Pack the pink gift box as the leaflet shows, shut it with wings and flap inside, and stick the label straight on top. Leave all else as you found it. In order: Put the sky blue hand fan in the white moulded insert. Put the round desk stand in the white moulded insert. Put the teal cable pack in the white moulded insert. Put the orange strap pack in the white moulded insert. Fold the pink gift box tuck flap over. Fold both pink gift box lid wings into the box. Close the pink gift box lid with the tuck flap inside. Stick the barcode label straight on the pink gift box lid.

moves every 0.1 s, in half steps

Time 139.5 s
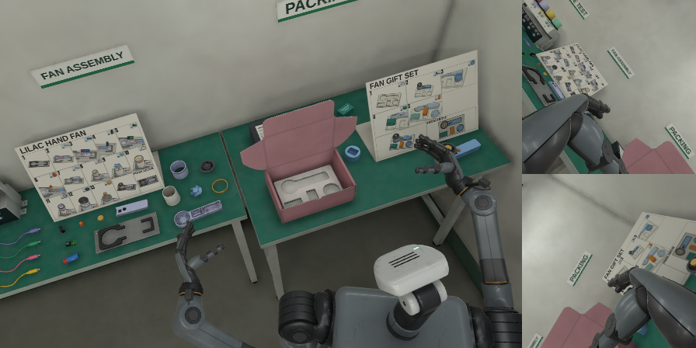C555 R593749434405484526527499596096t517487622i529606624m506607625r482607621e637807323 L431754376559493580580503441096t517513622i529394623m506393625r482393621e486813294

hold
L500488500505502497500
L502466499512506489500
L502448499519510482500
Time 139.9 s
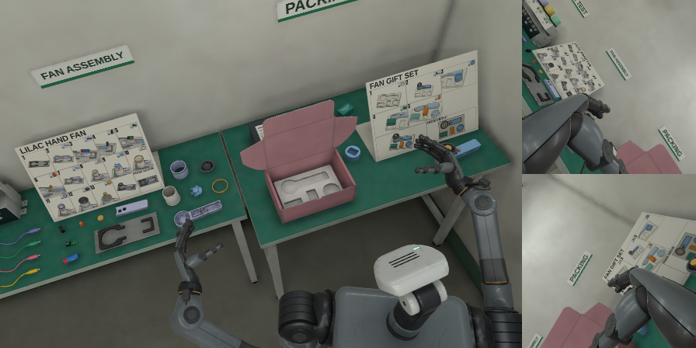C555 R593749434405484526527499596096t517487622i529606624m506607625r482607621e637807323 L432749375561485578579502438096t517513622i529394623m506393625r482393621e485814295

L502440499522512479500
L500436497524514478500
L502436496524516476500
L501440494522516475500
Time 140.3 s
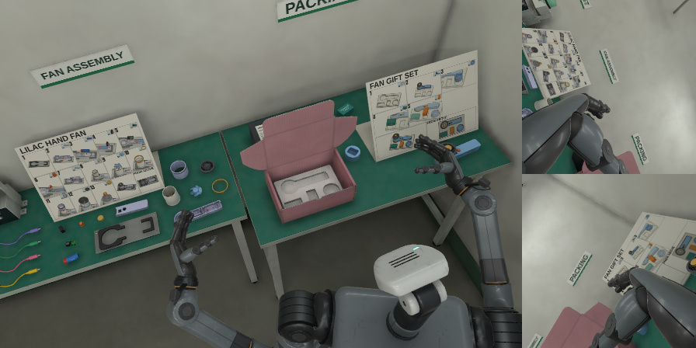C555 R593749434405484526527499596096t517487622i529606624m506607625r482607621e637807323 L432735374564461566571500430096t517513622i529394623m506393625r482393621e480814300

L500440493522516475500
L497444492522516475500
L497444492520518476500
L497448492518520477500
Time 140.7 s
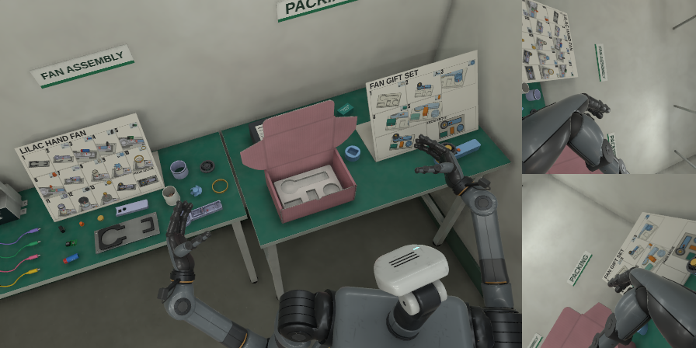C555 R593749434405484526527499596096t517487622i529606624m506607625r482607621e637807323 L432722372563441550561499421096t517513622i529394623m506393625r482393621e476814306

L496450491519520475500
L495452489516520474500
L493454490514520475500
L493456490514522475500
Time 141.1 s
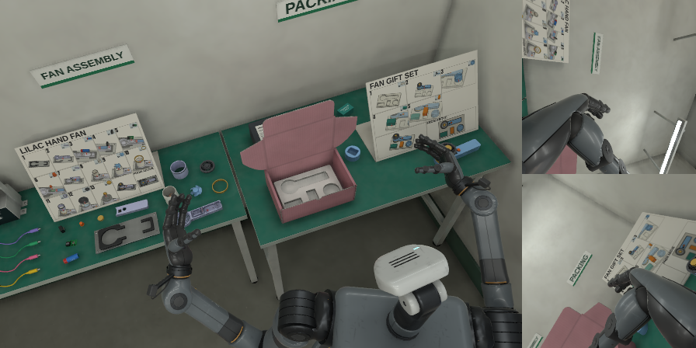C555 R593749434405484526527499596096t517487622i529606624m506607625r482607621e637807324 L430711369557425532548499412096t517513622i529394623m506393625r482393621e472813311

L490458490514524475500
L489460491514524475500
L488462494513524476500
L488464494510524476500
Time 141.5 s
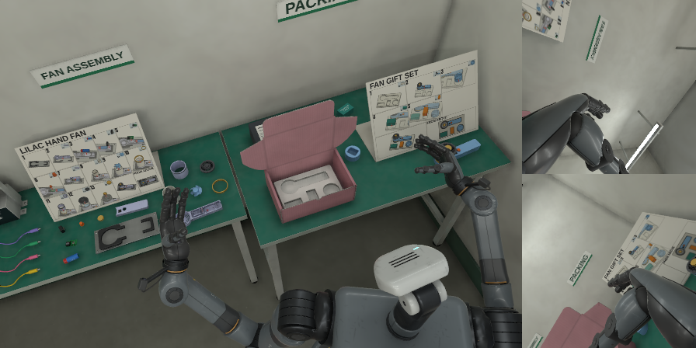C555 R593749434405484526527499596096t517487622i529606624m506607625r482607621e637807323 L427702367547413515531500405096t517513622i529394623m506393625r482393621e468812317

L487466495510524476500
L488468496510524476500
L487470499508526477500
L486470500507526478500
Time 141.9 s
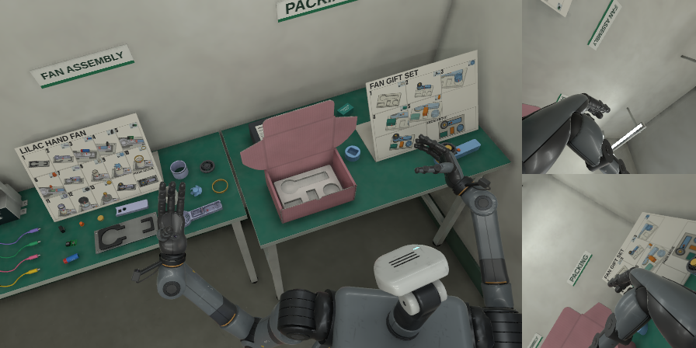C555 R593749434405484526527499596096t517487622i529606624m506607625r482607621e637807324 L424694366532405501512503401096t517513622i529394623m506393625r482393621e465810320

L486472500507528478500
L486474500505528477500
L485474503505526477500
L488476504506522481500
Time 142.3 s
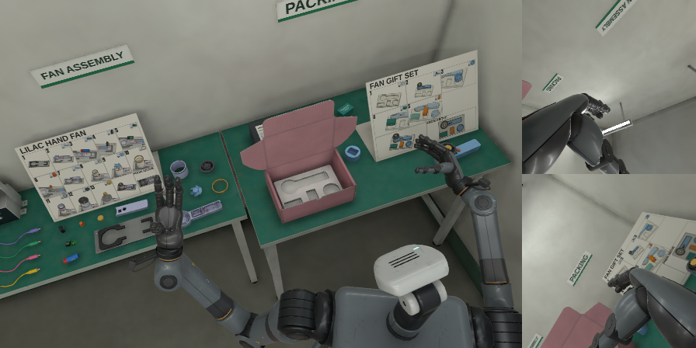C555 R593749434405484526527499596096t517487622i529606624m506607625r482607621e637807324 L420688366515401492493507401096t517513622i529394623m506393625r482393621e461808323

L490484502504518485500
L494490502501510492500
L500496500500504497500
hold
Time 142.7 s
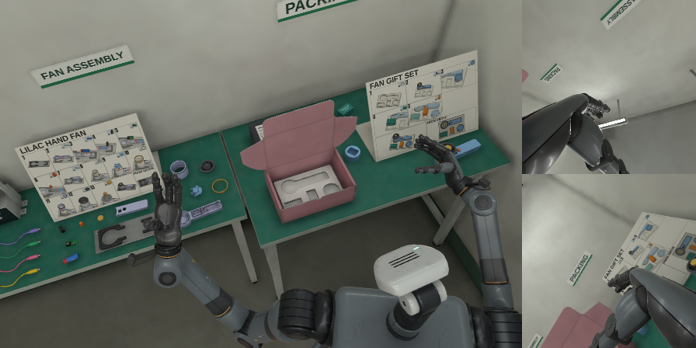C555 R593749434405484526527499596096t517487622i529606624m506607625r482607621e637807324 L419687366509401490486509401096t517513622i529394623m506393625r482393621e460807325

L500500500
hold
L499498498
L497494495500504497500
L490486492503510490500e488494494
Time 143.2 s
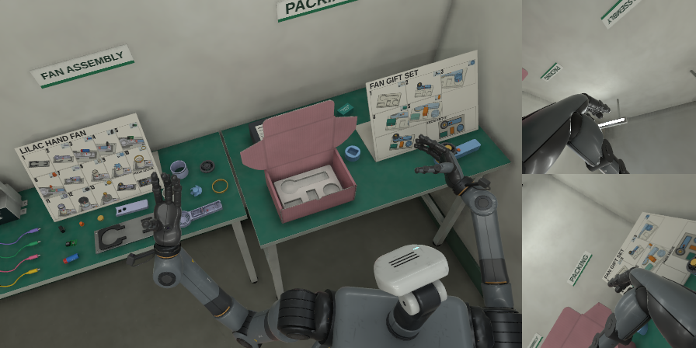C555 R593749434405484526527499596096t517487622i529606624m506607625r482607621e637807324 L418686366507401489484510402096t517513622i529394623m506393625r482393621e459807325

L483478490505516487500e480490489
L479468488506524481500e472484488
L472462488506532474500e466478487
L467456494505538469500e461472483
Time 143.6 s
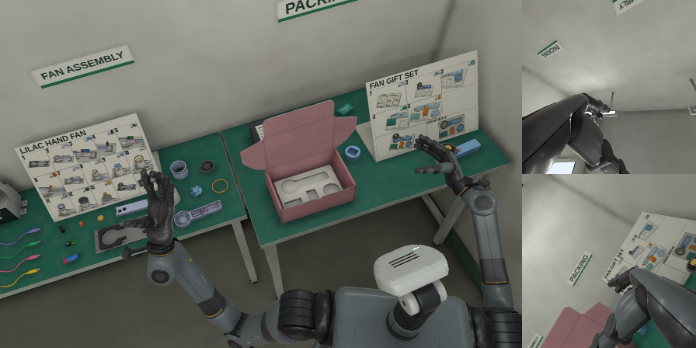C555 R593749434405484526527499596096t517487622i529606624m506607625r482607621e637808324 L412678363488402485467518407096t517513622i529394623m506393625r482393621e453804322

L462454505502546464500e456466482
L462454519498552460500e455460481
L462456536495558455500e452454480
L468462559489564449500e451448479
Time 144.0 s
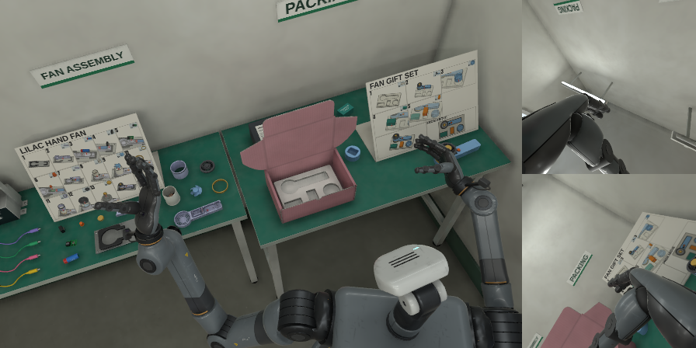C555 R593749434405484526527499596096t517487622i529606624m506607625r482607621e637807323 L402669370455411500440531426096t517513622i529394623m506393625r482393621e443795318

L476472583481566445500e451442479
L489484606472568444500
L509500624466568441500
L527520635456566438500
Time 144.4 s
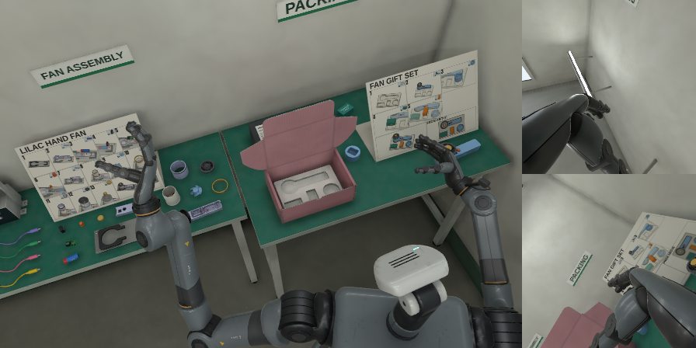C555 R593749434405484526527499596096t517487622i529606624m506607625r482607621e637807323 L400668396433442546426548452096t517513622i529394623m506393625r482393621e433781315

L545542640449564438500e462422485
L565564638442558438500e469424495
L581582626439550441500
L593598611434544444500
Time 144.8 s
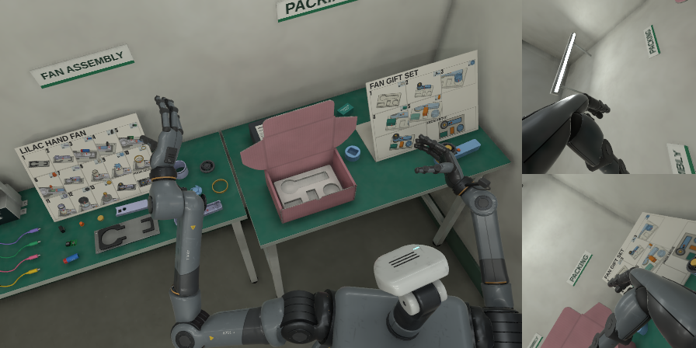C555 R593749434405484526527499596096t517487622i529606624m506607625r482607621e637807323 L415686426446501584434562457096t517513622i529394623m506393625r482393621e426765314

L597606589433538450500
L597608564434530456500e488434504
L592606543438524461500e492440510
L586600528443518467500e495446511
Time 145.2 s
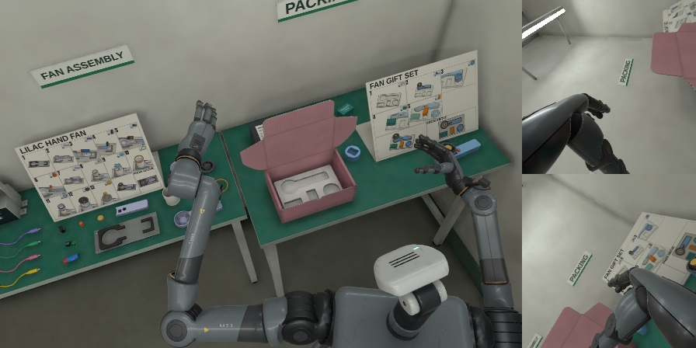C555 R593749434405484526527499596096t517487622i529606624m506607625r482607621e637807323 L436711438473555579443557441096t517513622i529394623m506393625r482393621e423751315

L574586514449514472500e498456514
L558570503456510479500e500468510
L544552496467508484500e501470509
L531536495476504490500
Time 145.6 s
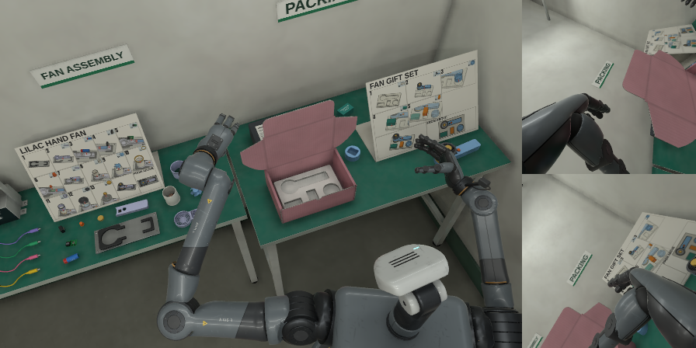C555 R593749434405484526527499596096t517487622i529606624m506607625r482607621e637807323 L449727438487579560447545429096t517513622i529394623m506393625r482393621e423743317

L515518497487502495500
L504506499
hold
hold
hold
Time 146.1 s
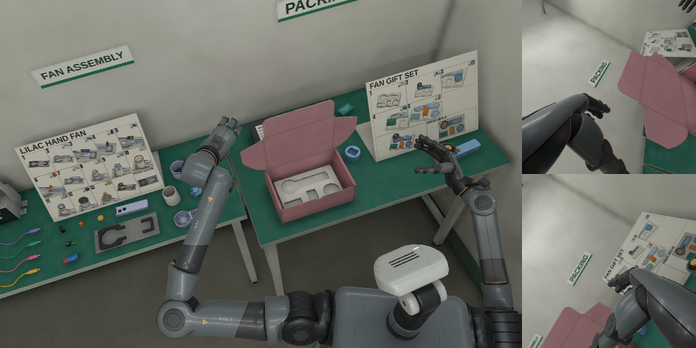C555 R593749434405484526527499596096t517487622i529606624m506607625r482607621e637807323 L450728438488581557447543427096t517513622i529394623m506393625r482393621e423742318

hold
R502498499
R503492498499498506500
R507480495496498515500e508496501
R511468495492496523500e516492501
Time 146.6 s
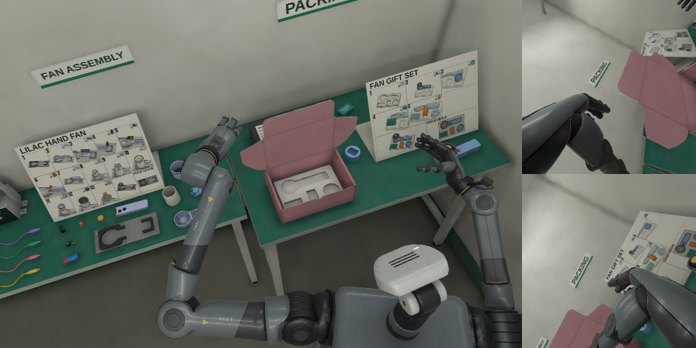C555 R594746433406477525525503597096t517487622i529606623m506607625r482607621e638807323 L450728438488581557447543427096t517513622i529394623m506393625r482393621e423742318

R517458493490494531500e521488502
R521450492486490539500e523486501 L502500499
R527442490482488547500e526484502
R532434490479484557500e528482502
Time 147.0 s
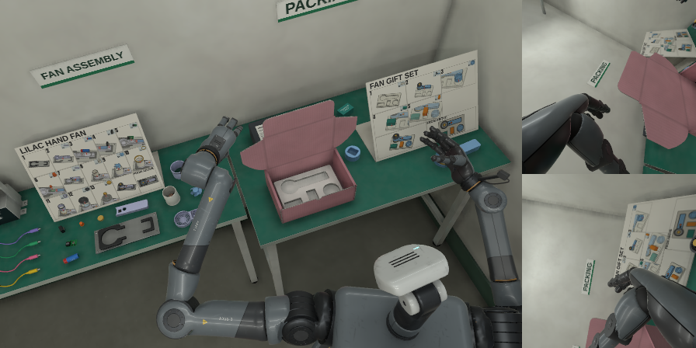C555 R600734431415452522514521597096t517487622i529606623m506607625r482607621e643804324 L450728438488581557447543427096t517513622i529394623m506393625r482393621e423742318

R536430489476480563500e533478501
R542430490471478567500e537474501
R547432494466474573500e537470501
R548434498462470578500e539468500
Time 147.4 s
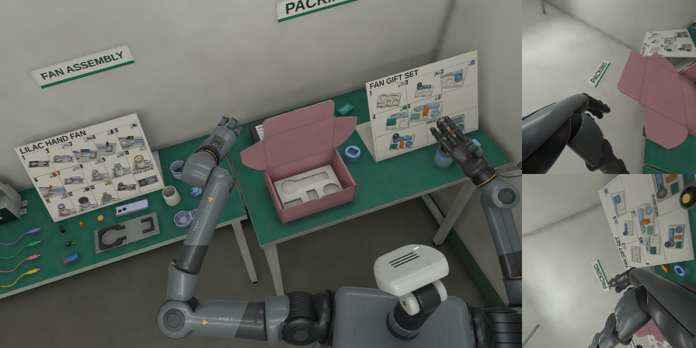C555 R610717430445420525479542588096t517487622i529606623m506607625r482607621e651798324 L450728438488581557447543427096t517513622i529394623m506393625r482393621e423742318

R548440503459466580500e539464500
R548450505454464584500e540462498
R545458512451462586500e539458497
R542470517449462587500e538456495
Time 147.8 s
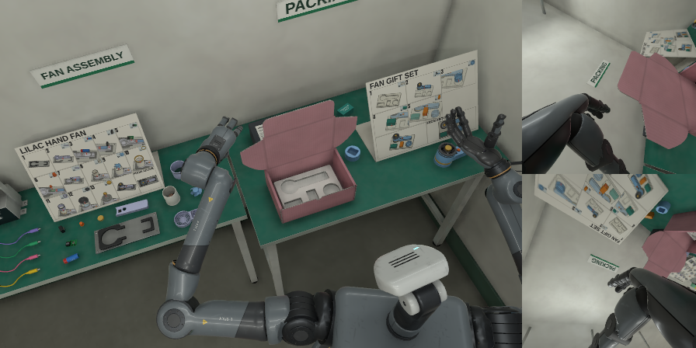C555 R622706432490412547430540559096t517487622i529606623m506607625r482607621e660789324 L450728438488581557447543427096t517513622i529394623m506393625r482393621e423742318

R535480519446460587500
R528492522443462586500
R521500522443464586500
R515510521442466585500
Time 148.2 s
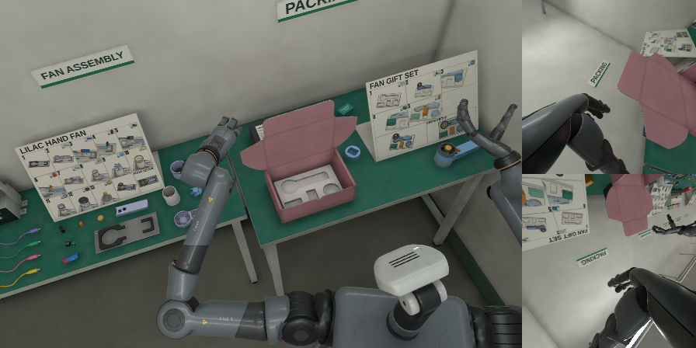C555 R628706438520445581403501524096t517487622i529606623m506607625r482607621e668779323 L450728438488581557447543427096t517513622i529394623m506393625r482393621e423742318

R508516519441468583500
R503524515443474579500
R498528511445478575500e520454491
R496528508447482571500e521450488
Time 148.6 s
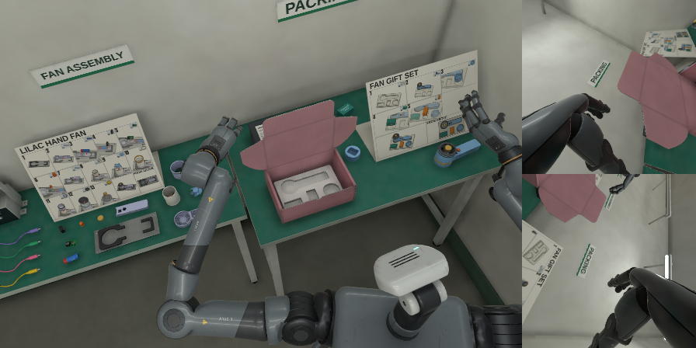C555 R629713442519497598413453516096t517487622i529606623m506607625r482607621e673769321 L450728438488581557447543427096t517513622i529394623m506393625r482393621e423742318

R493526505451486566500e518452490
R494526502455490558500e513460491
R494526499461494552500e510464490
R493522497465496547500
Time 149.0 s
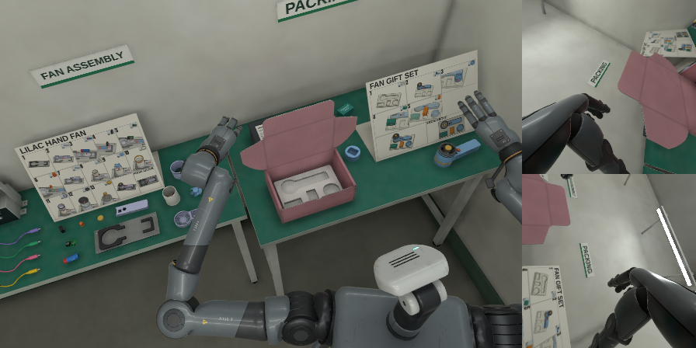C555 R627720443505535594438428530096t517487622i529606623m506607625r482607621e676760319 L450728438488581557447543427096t517513622i529394623m506393625r482393621e423742318

R495518496470498538500
R496516498476498529500
R496512498483500522500e504482495
R499506498489500512500e504484495
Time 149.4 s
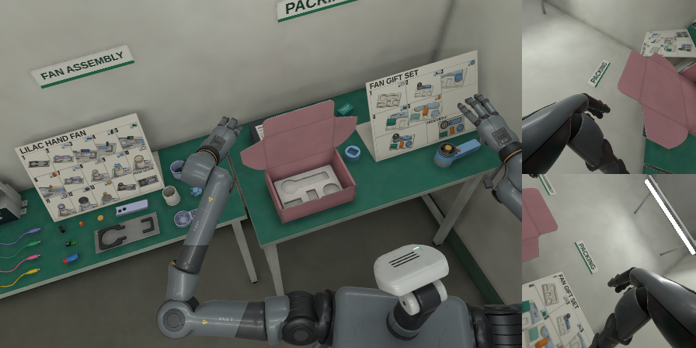C555 R626724442496550587453422542096t517487622i529606623m506607625r482607621e677755317 L450728438488581557447543427096t517513622i529394623m506393625r482393621e423742318

R499502498495500506500
hold
hold
hold
Re498510501
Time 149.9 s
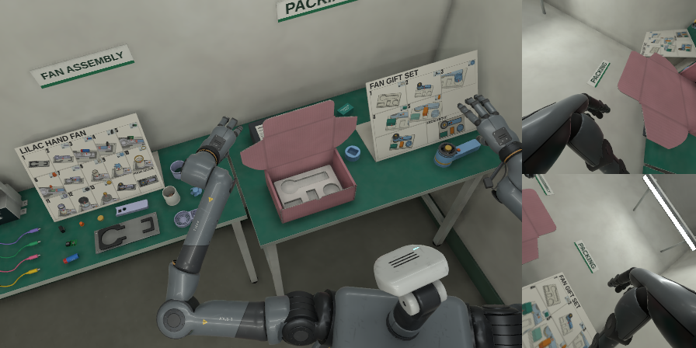C555 R626724442495551586454422543096t517487622i529606623m506607625r482607621e677755317 L450728438488581557447543427096t517513622i529394623m506393625r482393621e423742318

Re492532510
Re485552520
Re480562527
R500500500e473564531
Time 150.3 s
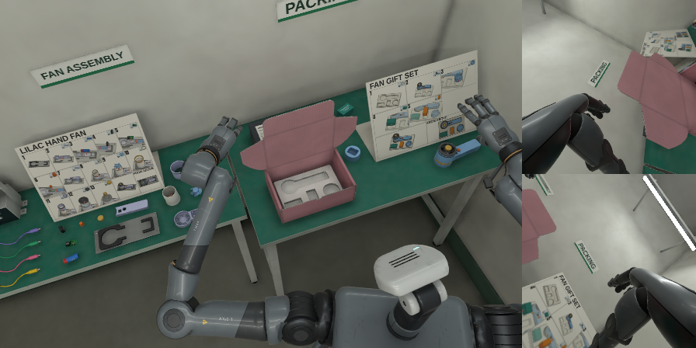C555 R626724442494551586454422543096t517487622i529606623m506607625r482607621e674764321 L450728438488581557447543427096t517513622i529394623m506393625r482393621e423742318

Re467564533
Re463562534
Re454562539
R497500500499500498500e463546531
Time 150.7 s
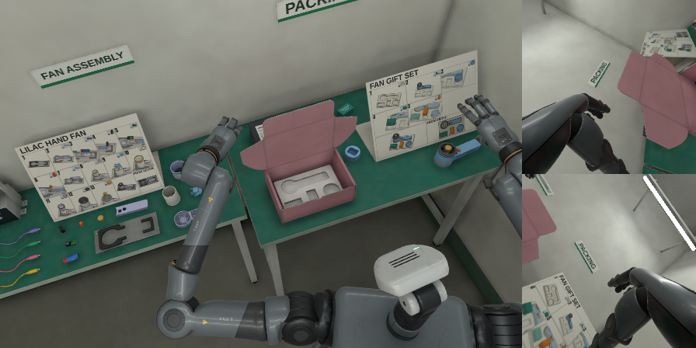C555 R626724442495551586454422543096t517487622i529606623m506607625r482607621e666778329 L450728438488581557447543427096t517513622i529394623m506393625r482393621e423742318

Re482520515
hold
R502500499
hold
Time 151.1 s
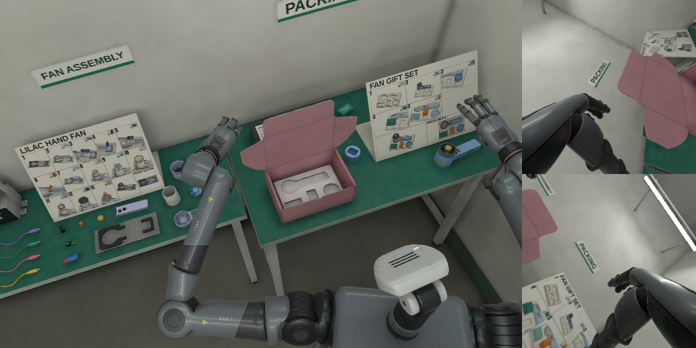C555 R626724442495551586454423543096t517487622i529606623m506607625r482607621e664781331 L450728438488581557447543427096t517513622i529394623m506393625r482393621e423742318

hold
B503500508
B508500525
R498500504 L498500501 B514501544
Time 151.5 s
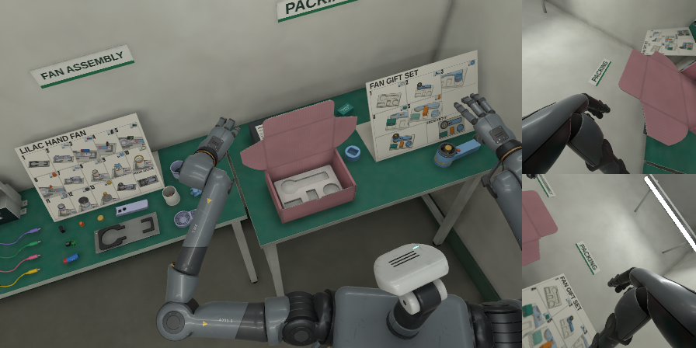C555 R622724445493551586453422542096t517487622i529606623m506607625r482607621e663781335 L446728436487581557449543426096t517513622i529394623m506393625r482393621e423742316

L494502502 B518501555
B518501556
R497500500 B515501547
B511500531
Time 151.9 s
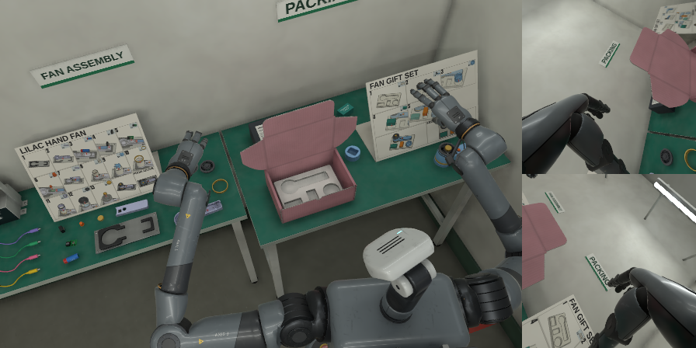C555 R596725463479551583446423534096t517487622i529606623m506607625r482607621e655781361 L424729425478581554461543418096t517513622i529394623m506393625r482393621e421742302

R504498495 L503498498 B505500511
R506500498 L506498501
hold
hold
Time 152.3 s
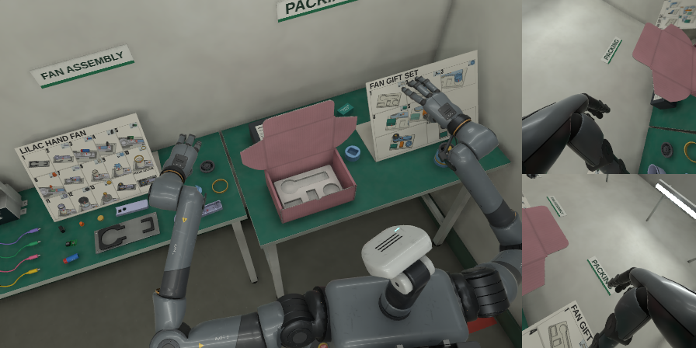C555 R593724465477551583446422533096t517487622i529606623m506607625r482607621e653781364 L422728424477581553463543418096t517513622i529394623m506393625r482393621e421742301

hold
L498502501
hold
R502498499
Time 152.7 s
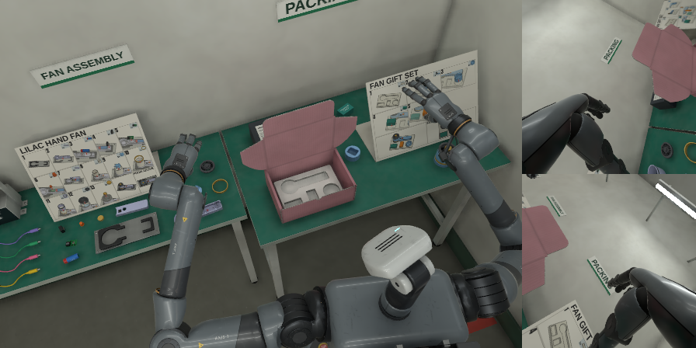C555 R593724465477551583446423533096t517487622i529606623m506607625r482607621e654781364 L422728424477581553463543418096t517513622i529394623m506393625r482393621e421742301

hold
hold
L518508487493508497500
L540518474488518494500
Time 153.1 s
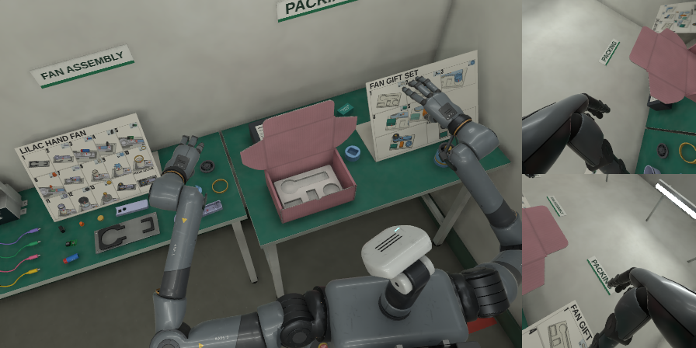C555 R593724465477551583446423533096t517487622i529606623m506607625r482607621e654780364 L425730422480583552460541418096t517513622i529394623m506393625r482393621e421742301

L555522466484524492500
L561526462481526491500
L564528459480528489500
L566528461480528489500
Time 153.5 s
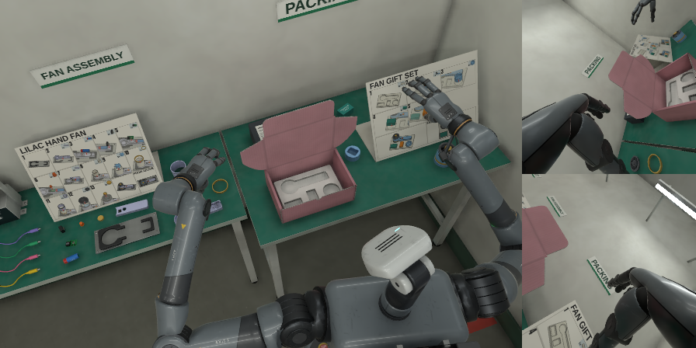C555 R593724465477551583446423533096t517487622i529606623m506607625r482607621e654780364 L439736413496590543447534422096t517513622i529394623m506393625r482393621e421746300

L564528462480528489500e500504500
L564530462478530489500e499498498
L566530461478530489500
L566528461479528491500
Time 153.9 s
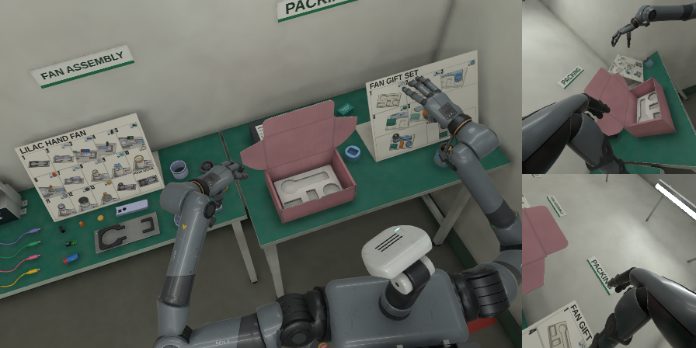C555 R593724465477551583446423533096t517487622i529606623m506607625r482607621e654780364 L453742404510595528434527431096t517513622i529394623m506393625r482393621e421747300

L566530461480528489500
L566530461479528488500
L565530464479528488500
L565530464479528491500e497486507
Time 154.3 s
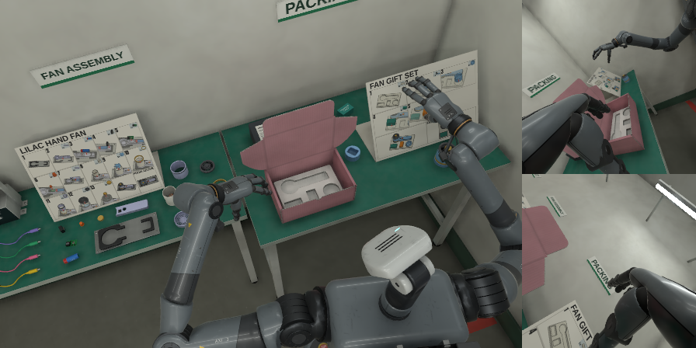C555 R593724465477551583446423533096t517487622i529606623m506607625r482607621e654780364 L468748396522597510422524442096t517513622i529394623m506393625r482393621e421748302

L565530464479528491500
L562530463480526489500
L549522473486522490500
L533514481491516494500
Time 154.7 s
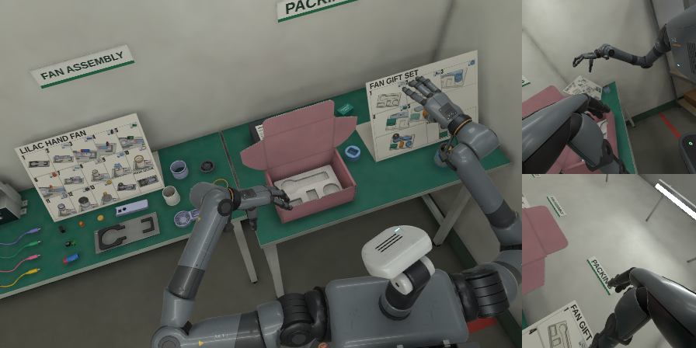C555 R593724465477551583446423533096t517487622i529606623m506607625r482607621e654781364 L480754388528596494414522454096t517513622i529394623m506393625r482393621e420745304

L518508490
L505504497497502500500
hold
hold
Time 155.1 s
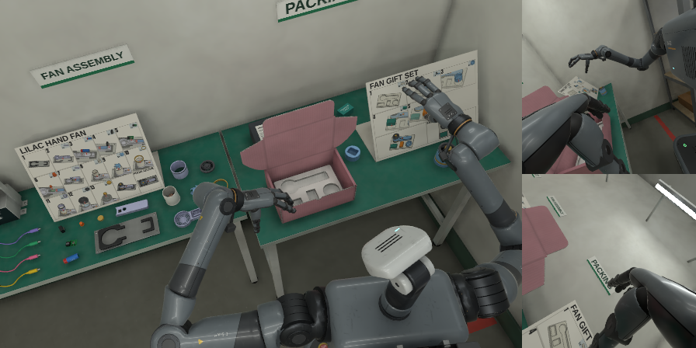C555 R593724465477551583446423533096t517487622i529606623m506607625r482607621e654781364 L481755387529595491413522455096t517513622i529394623m506393625r482393621e420744304

L500498500
Rr500499500
Rr502480501
Rr504449488
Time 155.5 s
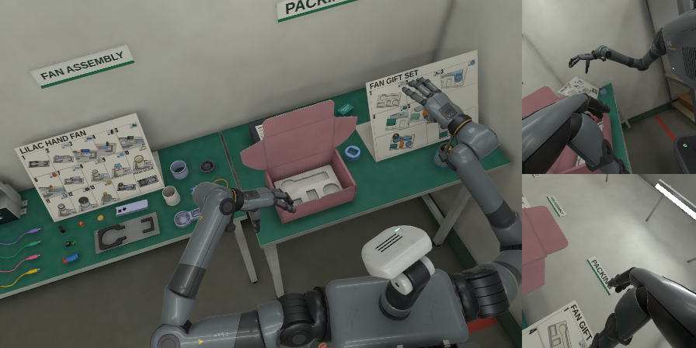C555 R593724465477551583446423533096t517487622i529606623m506607625r483593622e654781364 L482754387529595491413522455096t517513622i529394623m506393625r482393621e420744304

Rr505438458
Rr503459449
Rr500487462
Rr500498487
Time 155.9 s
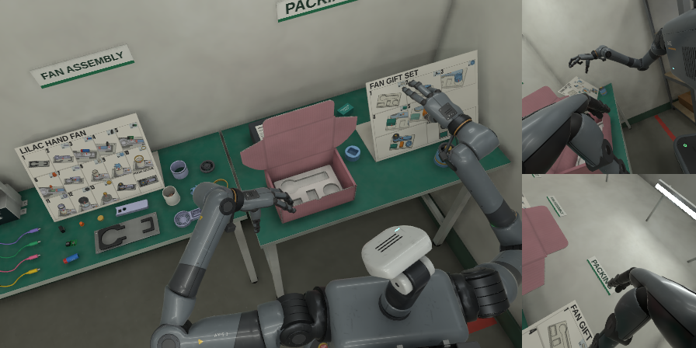C555 R593724465477551583446423533096t517487622i529606623m506607625r487540570e654781364 L482754387529595491413522455096t517513622i529394623m506393625r482393621e420744304

Rr500500495
R503502500t500503501i500498501m500497500r500500497
R516514501494494495500t500508502i499492501m500492500
R530530504488488489500m500499500
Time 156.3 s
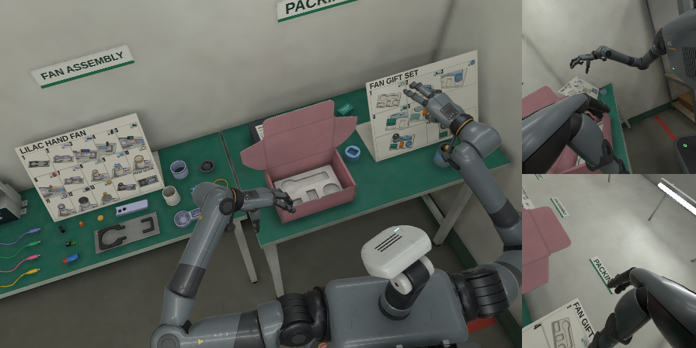C555 R595726465476554581443425533092t517492623i528600625m506602625r487540567e655779363 L481755387529595491413522455096t517513622i529394623m506393625r482393621e420744304

R541540503482482485500t500511502i500496501m500493500r500500499
R549548504480480482500t500502500i500499500m500498500r500501500
R551548503482480481500t500502500i500496500m500495500r500500501
R548548503483478480500t500502500i500499500r500500501
